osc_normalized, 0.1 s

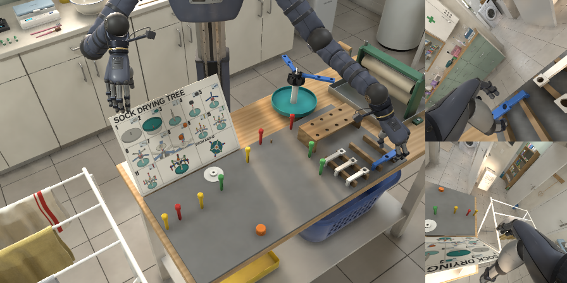R 546 -240 1194, 0 0 -100, 100 0 0, 96, tips 15 -12 123, 21 106 124, 4 106 125, -13 107 122, -28 104 102. L 561 636 927, -8 13 -99, -84 -54 0, 54, tips 15 -12 124, 23 -81 125, 6 -81 125, -10 -40 66, -21 -39 60. Base. Camera 1545 81 1984, -71 -5 -71, -1 100 -5

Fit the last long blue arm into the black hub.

[0.000, 0.000, 0.000, 0.000, 0.000, 0.000, -1.00, 0.000, 0.000, 0.000, 0.000, 0.000, 0.000, 0.000, 0.000, 0.000, 0.000, 0.000, 0.000, 0.000, 0.000, 0.000, 0.002, 0.000, -0.040, 0.000, 0.000, 0.000, 0.35, 0.000, -0.024, 0.000, 0.000, 0.027, 0.000, 0.000, 0.027, 0.000, 0.000, 0.000, 0.000, 0.000, 0.000, 0.000, 0.000, 0.000, 0.000]
